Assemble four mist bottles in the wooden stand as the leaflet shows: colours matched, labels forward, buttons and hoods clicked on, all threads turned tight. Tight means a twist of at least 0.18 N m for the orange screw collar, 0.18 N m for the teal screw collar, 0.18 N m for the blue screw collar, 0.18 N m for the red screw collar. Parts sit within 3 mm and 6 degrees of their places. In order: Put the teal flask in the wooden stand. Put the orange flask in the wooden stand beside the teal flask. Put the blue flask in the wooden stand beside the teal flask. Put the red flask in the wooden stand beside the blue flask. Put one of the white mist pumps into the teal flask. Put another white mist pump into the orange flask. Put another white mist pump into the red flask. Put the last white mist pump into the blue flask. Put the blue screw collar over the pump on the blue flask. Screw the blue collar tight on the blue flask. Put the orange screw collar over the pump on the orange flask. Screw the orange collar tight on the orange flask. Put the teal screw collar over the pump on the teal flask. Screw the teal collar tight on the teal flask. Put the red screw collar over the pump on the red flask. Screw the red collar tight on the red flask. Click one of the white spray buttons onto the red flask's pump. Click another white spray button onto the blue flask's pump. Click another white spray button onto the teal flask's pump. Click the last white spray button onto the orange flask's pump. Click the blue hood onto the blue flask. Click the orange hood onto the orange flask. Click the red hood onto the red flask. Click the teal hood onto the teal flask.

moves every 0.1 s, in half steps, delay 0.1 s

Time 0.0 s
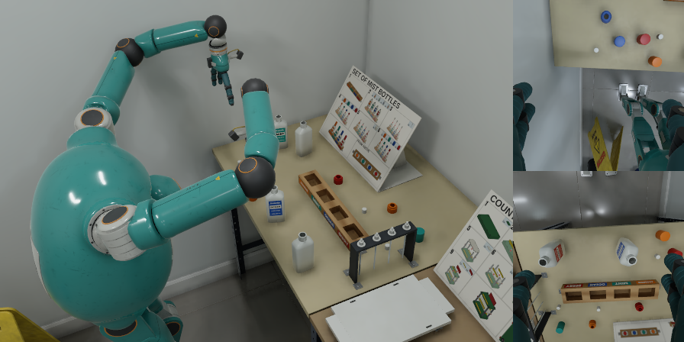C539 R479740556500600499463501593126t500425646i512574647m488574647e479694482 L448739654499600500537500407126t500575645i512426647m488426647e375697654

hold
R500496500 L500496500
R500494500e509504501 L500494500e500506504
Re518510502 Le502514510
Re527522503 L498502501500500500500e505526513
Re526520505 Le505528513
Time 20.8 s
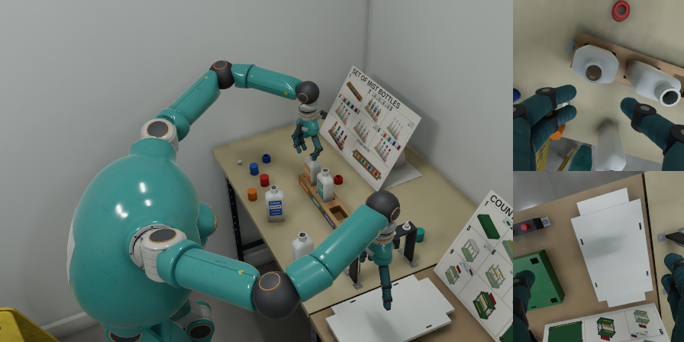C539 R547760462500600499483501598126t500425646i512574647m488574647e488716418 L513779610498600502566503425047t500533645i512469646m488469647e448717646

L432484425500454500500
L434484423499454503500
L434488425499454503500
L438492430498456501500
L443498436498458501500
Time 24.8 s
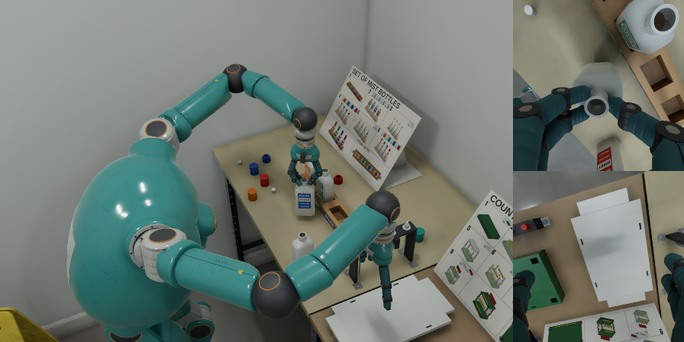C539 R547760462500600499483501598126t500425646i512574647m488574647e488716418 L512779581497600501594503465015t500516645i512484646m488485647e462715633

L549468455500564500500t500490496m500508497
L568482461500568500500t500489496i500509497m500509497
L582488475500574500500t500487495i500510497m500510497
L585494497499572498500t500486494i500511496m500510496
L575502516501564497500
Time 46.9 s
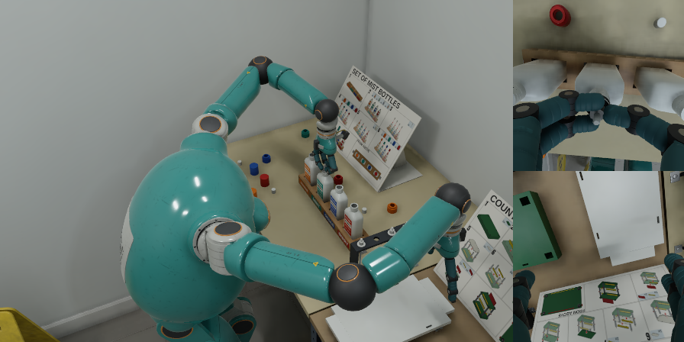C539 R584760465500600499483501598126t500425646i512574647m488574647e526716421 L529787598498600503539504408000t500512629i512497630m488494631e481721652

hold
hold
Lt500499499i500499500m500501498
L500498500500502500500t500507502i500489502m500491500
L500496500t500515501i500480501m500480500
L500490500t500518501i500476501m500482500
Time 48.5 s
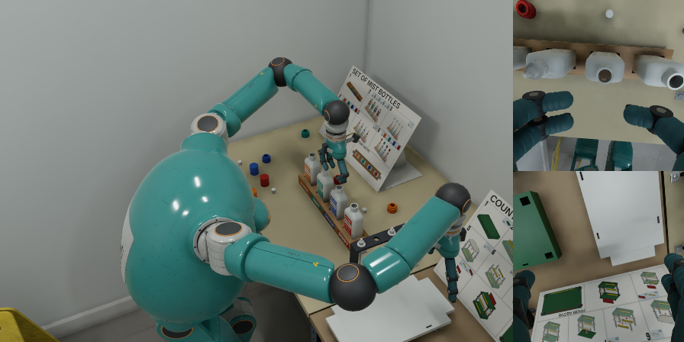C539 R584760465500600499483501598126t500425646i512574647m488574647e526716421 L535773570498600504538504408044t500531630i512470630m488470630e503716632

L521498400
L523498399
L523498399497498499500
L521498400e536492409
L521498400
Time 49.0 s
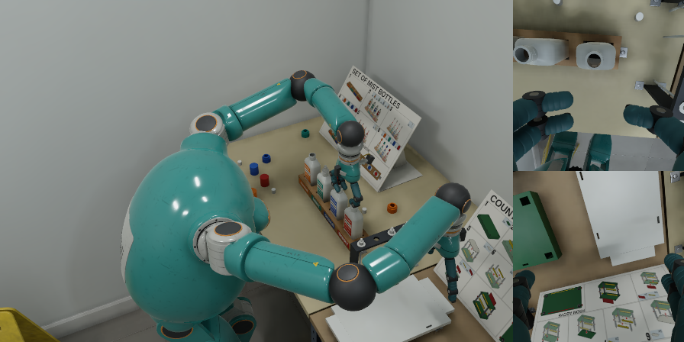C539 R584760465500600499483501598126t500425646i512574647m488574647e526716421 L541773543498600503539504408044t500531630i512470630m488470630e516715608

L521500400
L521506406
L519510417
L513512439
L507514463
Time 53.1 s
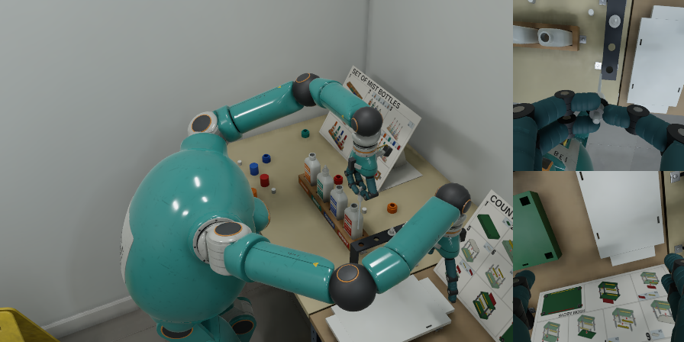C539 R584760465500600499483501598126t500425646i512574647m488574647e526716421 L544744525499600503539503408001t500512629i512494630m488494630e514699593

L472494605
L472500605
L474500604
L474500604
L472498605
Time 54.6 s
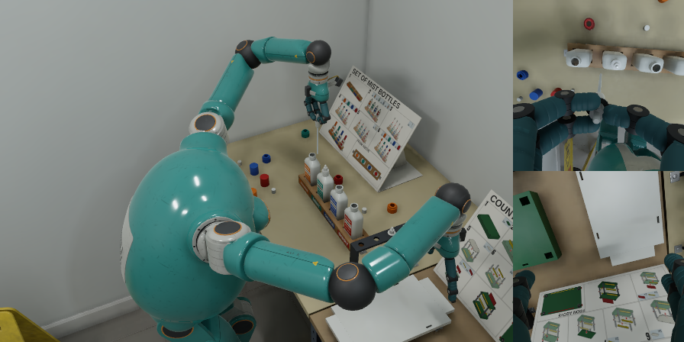C539 R584760465500600499483501598126t500425646i512574647m488574647e526716421 L523742611498600503539503408001t500512629i512494630m488494630e466707655

L488538547502500499500
L495536519
L500522504
hold
hold
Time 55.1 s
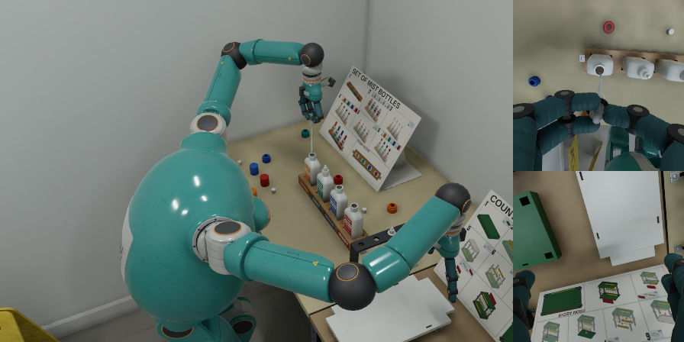C539 R584760465500600499483501598126t500425646i512574647m488574647e526716421 L520750619499600503539503408001t500512629i512494630m488494630e460709658

hold
L501514504
L503528507
L502540506e492500501
L501546502e494506502
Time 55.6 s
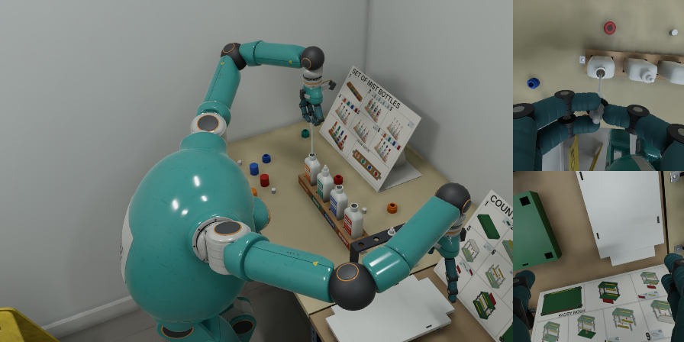C539 R584760465500600499483501598126t500425646i512574647m488574647e526716421 L521756620498600503539504408001t500512629i512494630m488494630e459709658

L499558498e495512504
L499572498
L499578498
L497576499
L497564499
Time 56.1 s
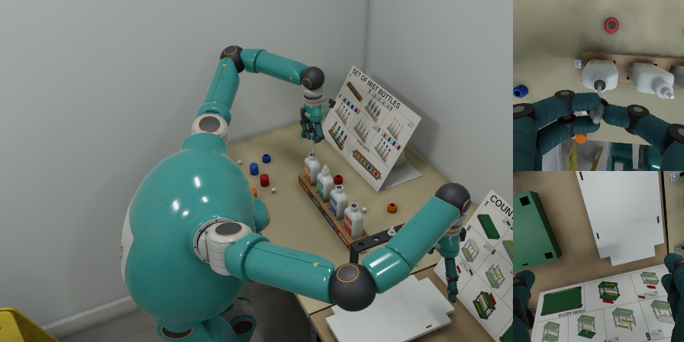C539 R584760465500600499483501598126t500425646i512574647m488574647e526716421 L521772620498600503539504408001t500512629i512494630m488494630e459712659

L499550498
L499538498
L500530500
L500524500
L500522500
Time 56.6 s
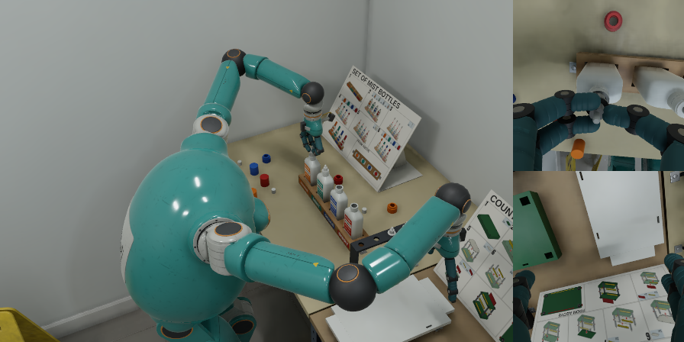C539 R584760465500600499483501598126t500425646i512574647m488574647e526716421 L520785620498600503539504408001t500512629i512494630m488494630e460716660

L500514500
hold
hold
hold
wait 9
R495500521500498500500t500508500i500492500m500492500 Lt500497498i500503499m500502499
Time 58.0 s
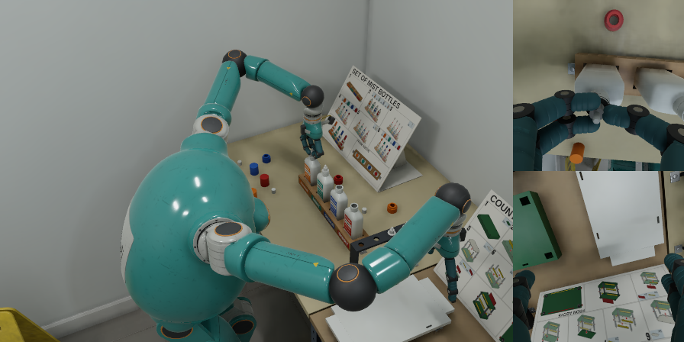C539 R584760465500600499483501598126t500425646i512574647m488574647e526716421 L520787620499600503539503408001t500512629i512494630m488494630e460717660

R489500545500494500500t500512500i500488500m500488500 L500500500500502500500t500501499i500497500m500496500
R483504571502492499500t500511500i500489500m500489500 L500496500t500507501i500490500m500489500
R478512588503492501500t500509499i500490499m500490499 L500490500t500508502i500488500m500487501
R475518596503492501500t500507500i500489500m500489500e525502542 L500478500t500507501i500488500m500488501
R476520597503490501500t500506500i500489500m500489500 L500464500i500494500m500494500
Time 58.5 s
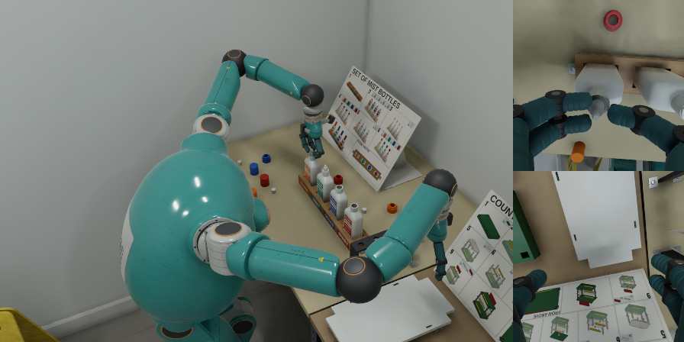C539 R580762484500600500476500597100t500440646i512557647m488557647e531717429 L520784620498600503538504408019t500519630i512483630m488483631e460716660

R474518598502490499500t500506500i500488500m500488500 L496446506m500498500
R474524598503490501500t500507500i500489498m500489498 L488438513498500501500
R476522599504490500500t500507499i500489493m500489493 L479432528497500499500
R477524595504490500500t500508500i500488488m500488488e523508560 L467436543497498499500
R478526588502490499500t500508498i500488486m500488486 L463448549
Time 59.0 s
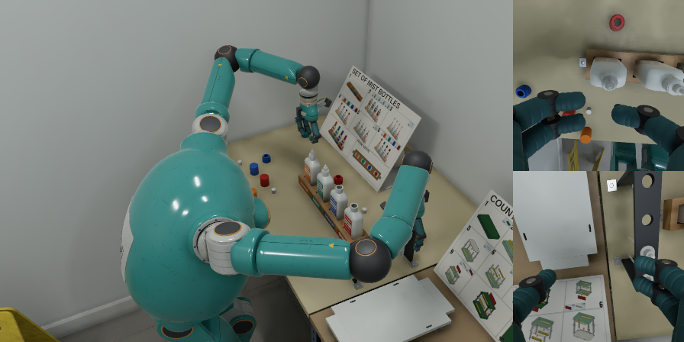C539 R573768510499600502467498594072t500450645i512539641m488539641e538720444 L516768625499600502539502408023t500521630i512481630m488481630e450711660

R481526578502492499500t500509495i500494492m500494492 L464462546498500501500
R488524556503494501500t500509492i500496495m500496495 L471474537498500501500
R491524533503496501500t500510488i500498498m500498498 L479484528
R495514515t500512491i500499499m500499499 L488492513500500500500
R499504503t500512498i500494497m500494497
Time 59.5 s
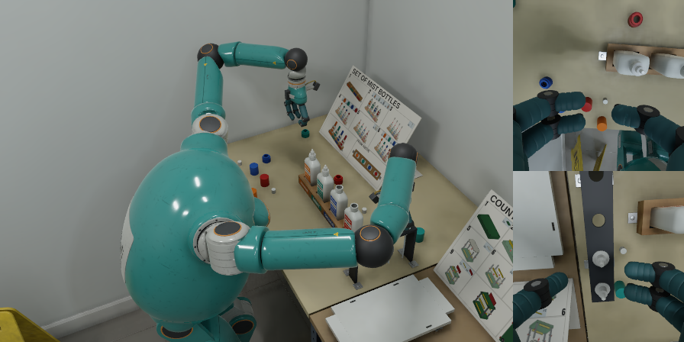C539 R570774524499600503462497593050t500464636i512531631m488531631e541723453 L509761634500600500539501408023t500521630i512481630m488481630e440710660

Rt500499500i500499499m500499499 L500500500
Rt500499497
R500502500t500498495i500498501m500498501
R501518502t500502496i500496501m500496501
R501534502t500503498
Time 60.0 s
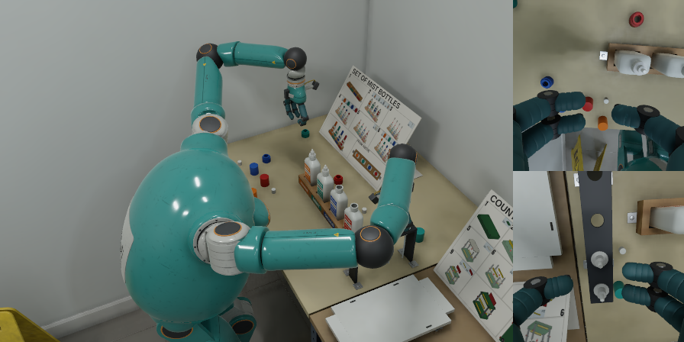C539 R570776524499600503462497593042t500468630i512527631m488527631e541724453 L509761634500600500539501408023t500521630i512481630m488481630e439710660

R501542502t500503500i500495500m500495500
R501540502t500506500i500495500m500495500
R500534500i500495500m500495500
R497526499t500505500i500495500m500495500
R500516500t500504500i500495500m500495500
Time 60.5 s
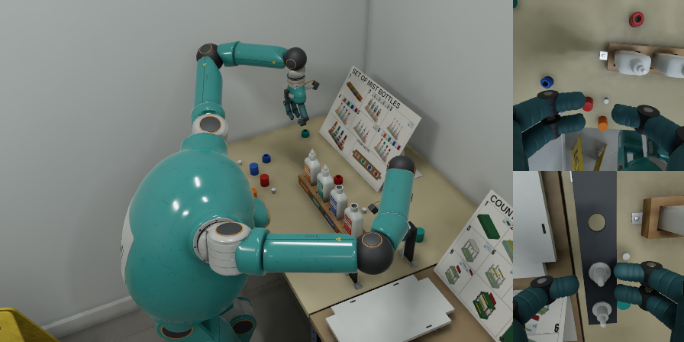C539 R570785524499600503463497593029t500475630i512520631m488520631e541729453 L509761634499600500539501408023t500521630i512481630m488481630e439710660

R500508500t500503500i500495500m500495500
R500504500t500504500i500495500m500495500
Rt500504500i500495500m500495500
Rt500505500i500495500m500495500
Rt500505500i500495500m500495500
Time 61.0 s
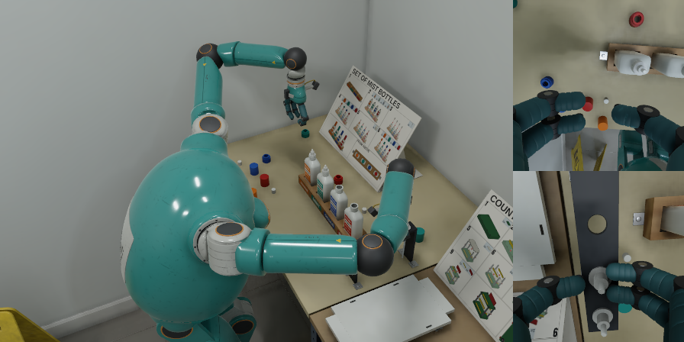C539 R570787524499600503463497593016t500480630i512513631m488513631e541730453 L509761634500600500539501408023t500521630i512481630m488481630e439710660

Rt500505500i500495500m500495500
Rt500505500i500495500m500495500
Rt500505500i500495500m500495500
Rt500505500i500495500m500495500
Rt500501498i500499499m500499499
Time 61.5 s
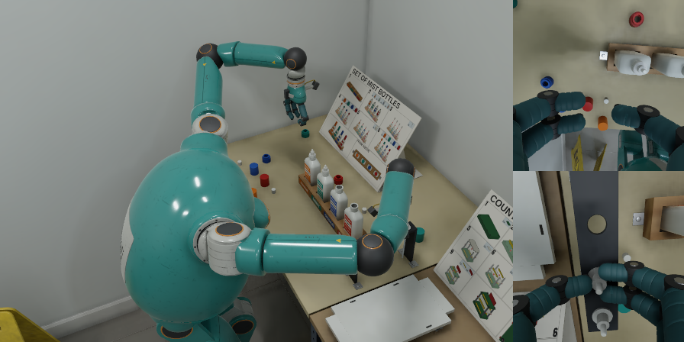C539 R570786524499600503463497593004t500487631i512507631m488507631e541730453 L509761634500600500539501408023t500521630i512481630m488481630e439710660

Rt500503497i500497498m500497498
R500496500t500504496i500496497m500496497
R500478500e498482501
R502454499t500505498i500496498m500496498
R502432499t500505498i500496498m500496498
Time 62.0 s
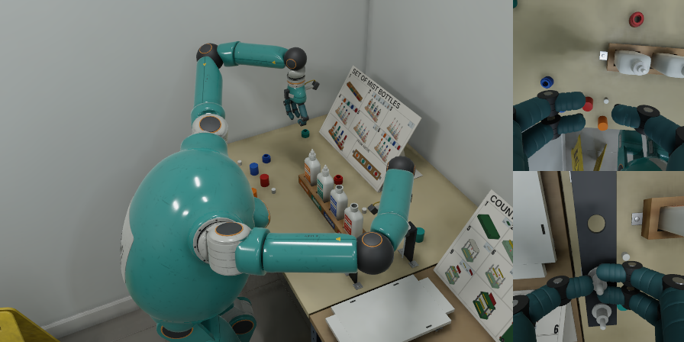C539 R570781524499600503462497593002t500488629i512506630m488506630e541727453 L509761634500600500539501408023t500521630i512481630m488481630e439709660

R500420500
R500414500
R500412500
R500412500e492450514
R499412503
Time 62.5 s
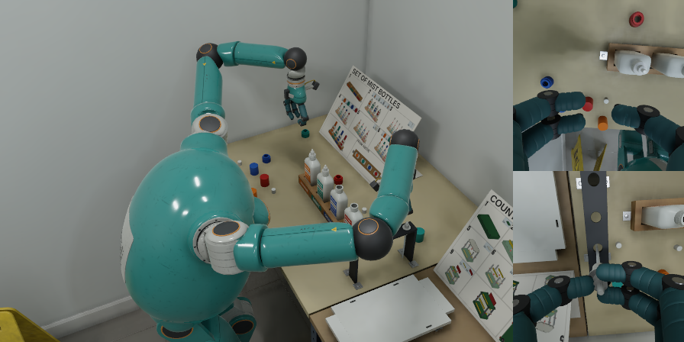C539 R570758524499600504462496593001t500488629i512506630m488506630e540716455 L509761634500600500539501408023t500521630i512481630m488481630e439709660

R492414512
R482418524
R466438545
R450466564
R439496575
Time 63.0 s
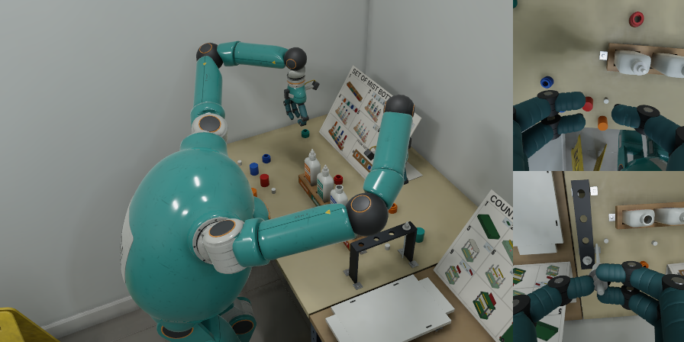C539 R563741533499600503462497593000t500488629i512506630m488506630e538706465 L509761634499600501539501408023t500521630i512481630m488481630e439709660

R436514578e497490553
R439528575
R445530568
R461528549
R479526528
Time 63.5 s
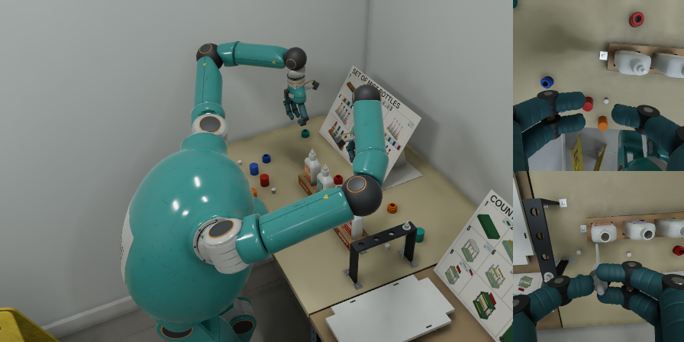C539 R548747552500600503462497593000t500488629i512506630m488506630e537707478 L509761634500600500539501408023t500521630i512481630m488481630e439709660

R491518510
hold
hold
hold
R498514501
R498530501
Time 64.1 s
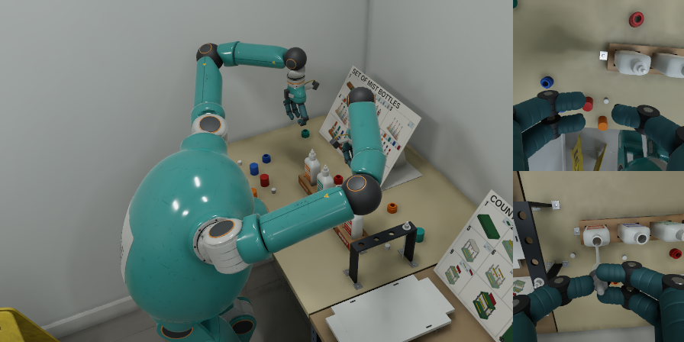C539 R547749553499600503462497593000t500488629i512506630m488506630e538708479 L509761634500600500539501408023t500521630i512481630m488481630e439709660

R498540501
R500548500
R500560500
R500572500
R500578500e509536495
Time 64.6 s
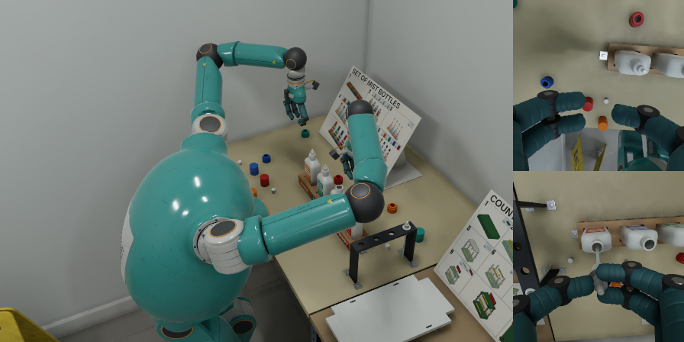C539 R547761553499600503462497593000t500488629i512506630m488506630e540714478 L509761634500600500539501408023t500521630i512481630m488481630e439709660

R500576500e507534495
R500562500e505530496
R500548500e503524497
R500538500
R500530500
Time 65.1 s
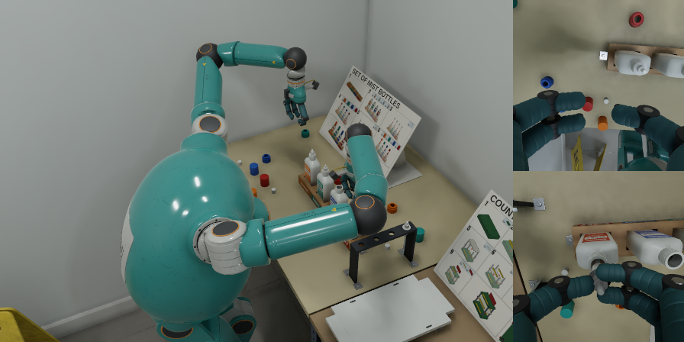C539 R547780553500600503463497593000t500488629i512506630m488506630e541724477 L509761634500600500539501408023t500521630i512481630m488481630e439709660

R500526500
R500522500
R500514500
hold
hold
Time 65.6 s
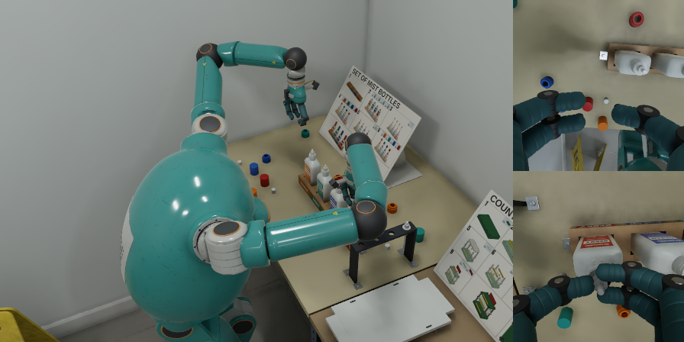C539 R547785553500600503463497593000t500488629i512506630m488506630e542727477 L509761634500600500539501408023t500521630i512481630m488481630e439709660

hold
Rt500499500i500503500m500503500
R500496500t500489501i500514501m500514501
R500490500500502500500t500482501i500522500m500523500
R500472500t500482501i500521500m500522500
R503458497i500515500m500516500
R518452486i500507500m500507500
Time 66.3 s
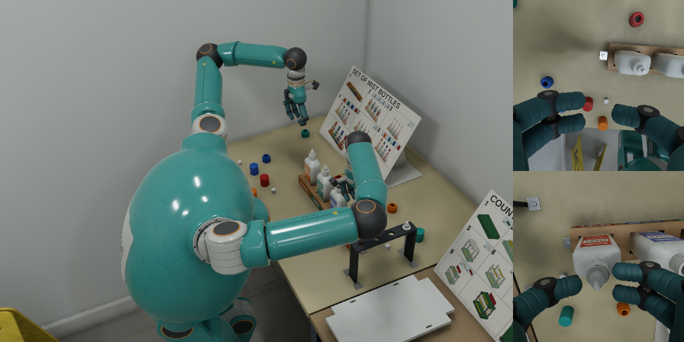C539 R547782553500600503463497593033t500474630i512524631m488524630e542725477 L509761634499600500539501408023t500521630i512481630m488481630e439709660

R539454474i500502500m500502500
R564464456t500500501
R582478445500498500500t500501500
R588490438e501494463
R588494438t500500499
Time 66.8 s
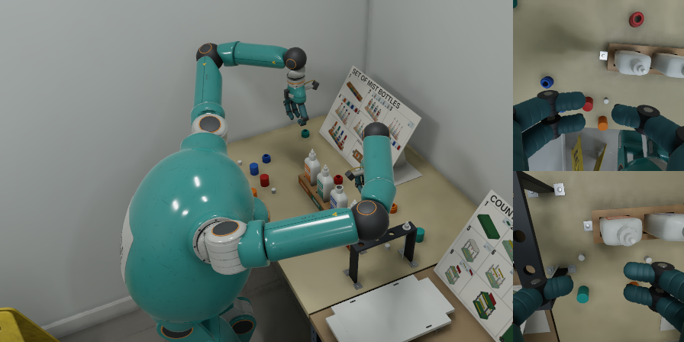C539 R562772543499600503463497593044t500469630i512530631m488530630e541721468 L509761634500600500539501408023t500521630i512481630m488481630e439709660

R583498442
R574506448
R556514461
R534516476
R515512490
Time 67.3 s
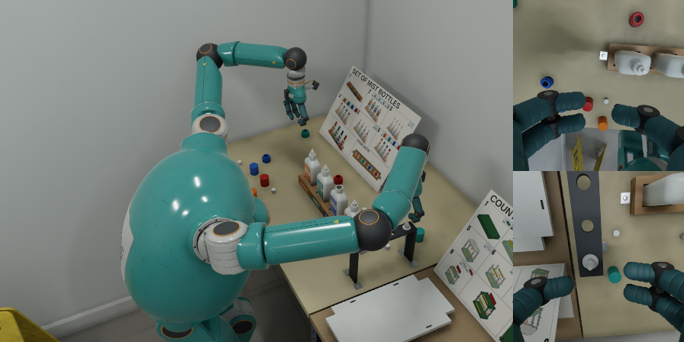C539 R581773529499600504463496593045t500469629i512530631m488530630e542723464 L509761634500600501539501408023t500521630i512481630m488481630e439709660

hold
hold
hold
hold
R500518500t500505500i500496500m500496500
R498536501t500506500i500495500m500495500
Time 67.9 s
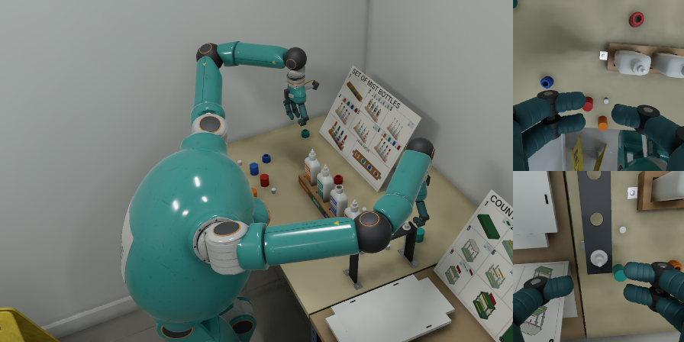C539 R582774529499600503463496593045t500469629i512530631m488530630e542724464 L509761634500600500539501408023t500521630i512481630m488481630e439709660

R499544503i500495500
R501540502t500504500i500495500m500495500
R500534500i500495500m500495500
R497526499t500502500i500495500m500495500
R500516500t500502500i500495500m500495500
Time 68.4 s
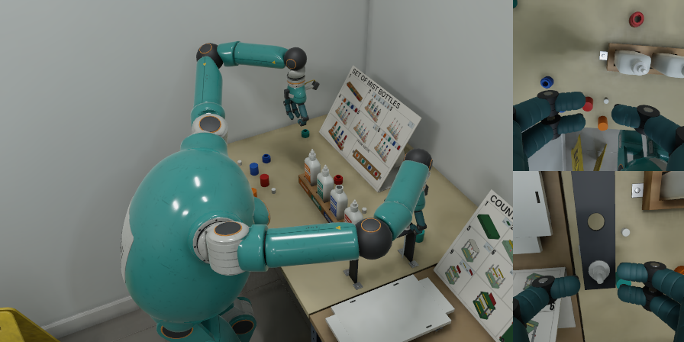C539 R582785529499600503463497593031t500475630i512523631m488523630e542729463 L509761634499600500539501408023t500521630i512481630m488481630e439709660

R502510499t500503500i500495500m500495500e501498502
Rt500503500i500495500m500495500
R500500500t500504500i500495500m500495500
Rt500504500i500495500m500495500
Rt500504500i500495500m500495500
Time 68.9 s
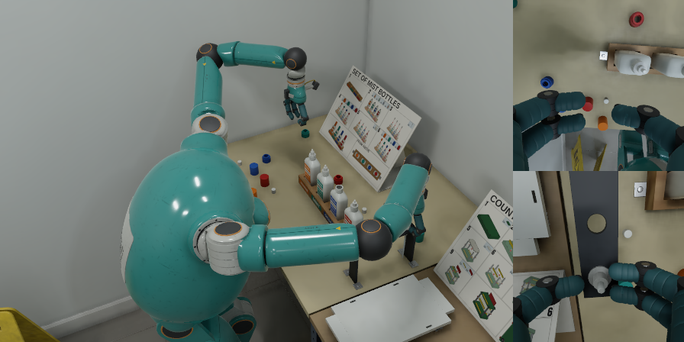C539 R582786529499600503463497593020t500479630i512516631m488516630e542729463 L509761634500600500539501408023t500521630i512481630m488481630e439709660

Rt500504499i500495500m500495500
Rt500504499i500495500m500495500
Rt500504500i500495500m500495500
Rt500504500i500495500m500495500
Rt500504500i500495500m500495500
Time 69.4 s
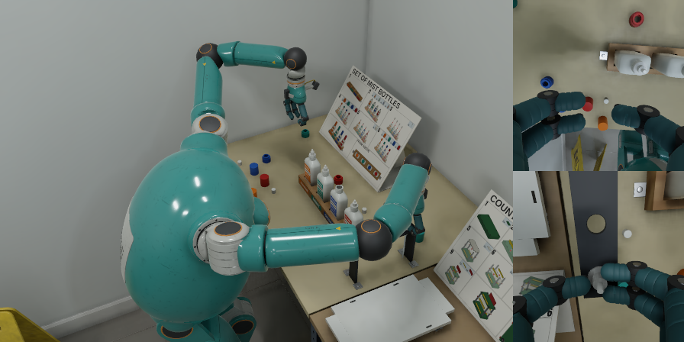C539 R582786529499600503463497593008t500485629i512509631m488510630e542729463 L509761634500600500539501408023t500521630i512481630m488481630e439709660

R500490500t500502500i500496500m500495500
R500468500t500501499i500499499m500499499
R502442499t500503497i500498498m500499498
R500422500t500505496i500498497m500498497
R500414500
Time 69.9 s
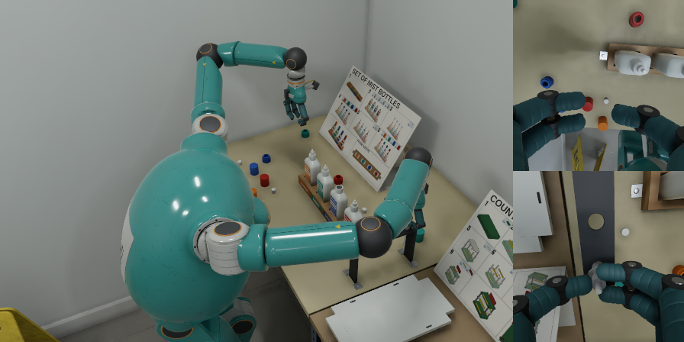C539 R582778529499600504463496593003t500487629i512506630m488507630e542724464 L509761634499600500539501408023t500521630i512481630m488481630e439709660

R500412500t500505498i500496498m500496498
R500410500498500501500e491450516
R501410502e489448521
R495418508e487454522
R482436520
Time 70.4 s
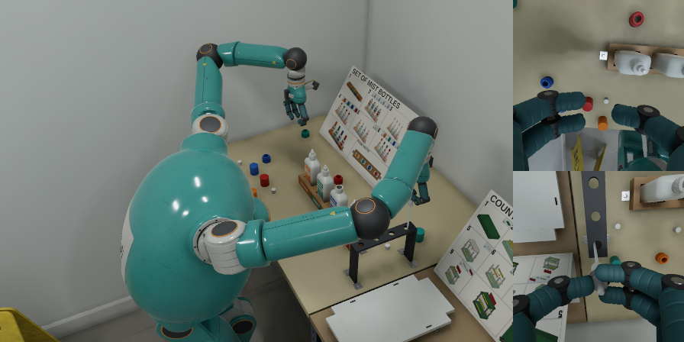C539 R582756529499600503462497593001t500488628i512505630m488507630e540714467 L509761634499600500539501408023t500521630i512481630m488481630e439710660

R464460535
R446482555
R433494571
R427498578
R424498581
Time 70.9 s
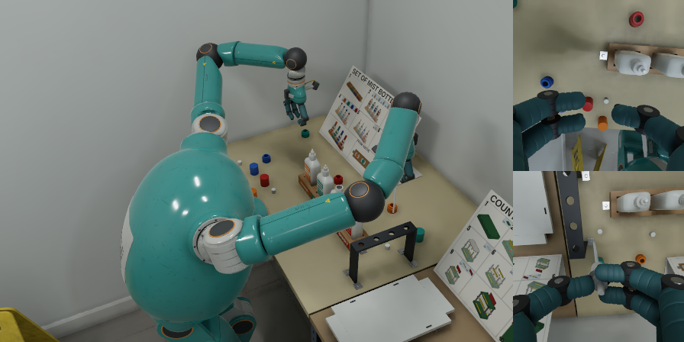C539 R568746543499600503462497593001t500488628i512505630m488507630e538708477 L509761634499600500539501408023t500521630i512481630m488481630e439709660

R424498581e486486553
R424498581
R423498579
R427498578
R433500571
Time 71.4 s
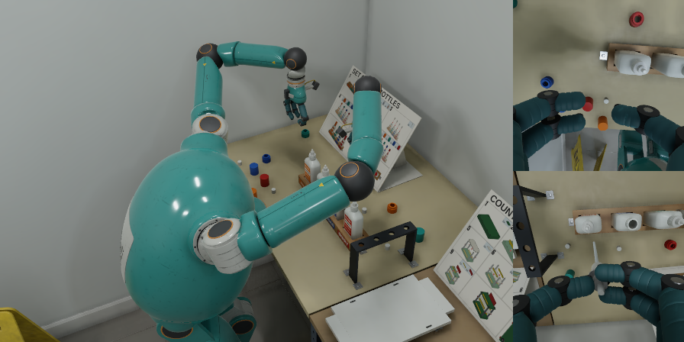C539 R548745564499600502462498593001t500488628i512505630m488507630e533705493 L509761634500600501539501408023t500521630i512481630m488481630e439710660

R446508555
R468518534503500501500
R487520516
R495512504
hold
